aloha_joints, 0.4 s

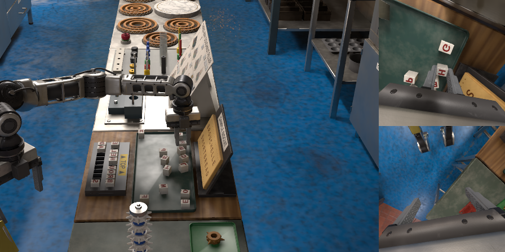R joints 112 14 -87 89 -68 98 -103, 404 -2 230, 0 0 -100, 0 100 0, 110. L joints 38 78 -29 52 77 -92 -74, 344 680 31, 0 1 -100, 67 74 1, 25. Torso joints 325. Base. Camera 1329 -547 1020, -53 68 -51, 78 62 2
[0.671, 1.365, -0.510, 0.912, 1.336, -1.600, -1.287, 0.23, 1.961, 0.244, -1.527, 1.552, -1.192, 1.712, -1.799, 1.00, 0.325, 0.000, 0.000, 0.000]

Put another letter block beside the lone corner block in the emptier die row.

[0.714, 1.379, -0.501, 0.929, 1.317, -1.653, -1.281, 0.00, 1.961, 0.246, -1.527, 1.553, -1.192, 1.711, -1.798, 1.00, 0.325, 0.000, 0.000, 0.000]
